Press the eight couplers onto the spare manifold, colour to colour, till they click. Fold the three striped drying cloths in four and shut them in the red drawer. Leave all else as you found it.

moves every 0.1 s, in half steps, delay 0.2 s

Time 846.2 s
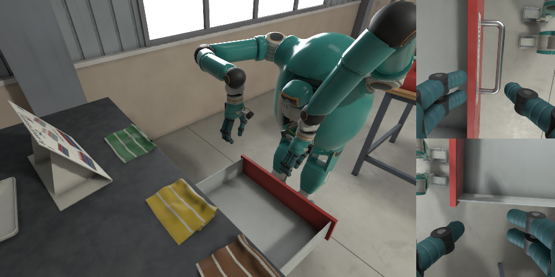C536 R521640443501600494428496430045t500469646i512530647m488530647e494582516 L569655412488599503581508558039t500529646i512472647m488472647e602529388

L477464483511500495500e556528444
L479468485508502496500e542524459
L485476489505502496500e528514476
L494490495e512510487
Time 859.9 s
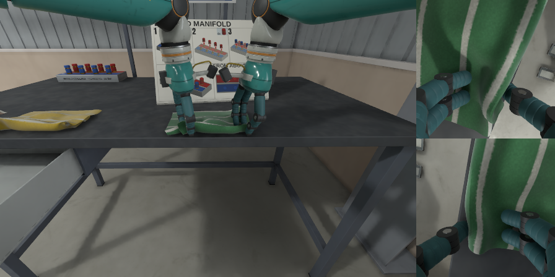C530 R524547350491600502473496596030t500477645i512523646m488524646e571479288 L487545349507600506527504404026t500521646i512479647m488477646e435479289

Rt500504500i500496500 Lt500495500i500506499m500505500
Rt500504500i500496500m500496500 Lt500495500i500506499m500505500
Rt500504500i500496500 L500506500t500495500i500506500m500505500
Rt500504500i500496500 Lt500495500i500505500m500505500
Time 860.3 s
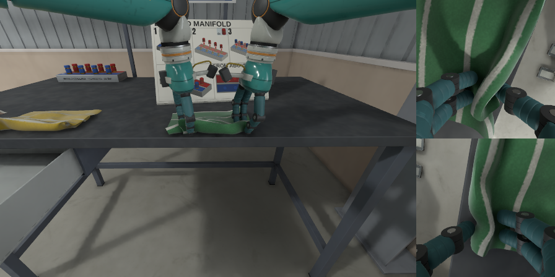C530 R524547350491600501473496596022t500481645i512519646m488521646e571479288 L487545349507600506527504404015t500516646i512485647m488482646e435479289

Rt500504500i500496500m500496500 Lt500494500i500505500
Rt500504500i500496500 Lt500494500i500506500m500504501
R500506500t500504500i500495500m500496500 Lt500494499m500504500
Rt500505500i500495500m500496500 Lt500498499i500507499m500505500
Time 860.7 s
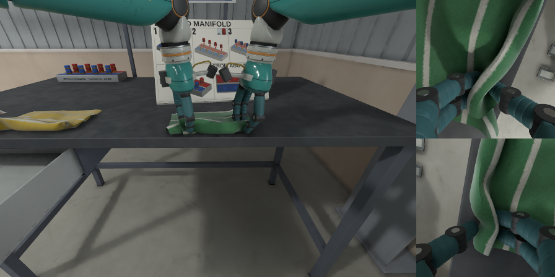C530 R524547350491600501473496596015t500485645i512515646m488519646e571479288 L487545350507600506527504404006t500511646i512490647m488486646e435479289

R502504500t500505500i500495500 L500506498i500508499m500506500
Rt500505500i500495500m500497501 Li500508499
Rt500505500i500494500m500497501 Li500507499m500506500
Rt500506500i500494500m500496501 Lt500494498i500504498m500502499
